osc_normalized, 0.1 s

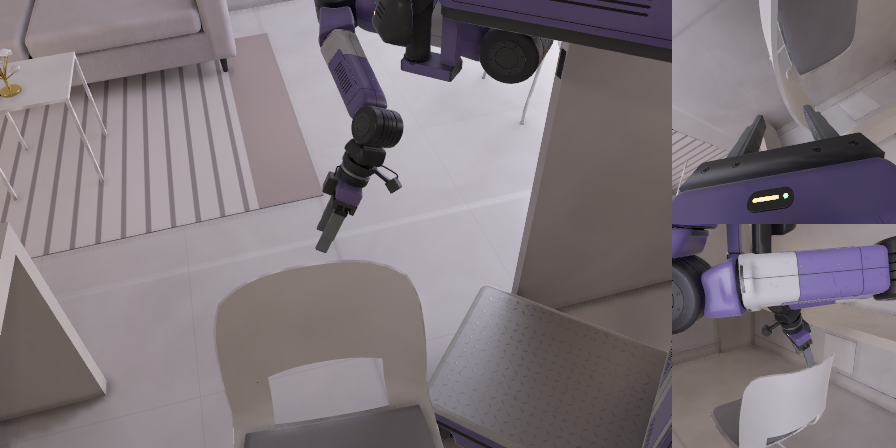R 543 390 920, 28 41 -86, -51 83 23, 66. Camera 1 1107 1823, 41 -59 -70, -85 -52 -7

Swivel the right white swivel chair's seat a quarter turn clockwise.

[-0.002, 0.014, -0.026, -0.019, -0.034, 0.063, -0.20]
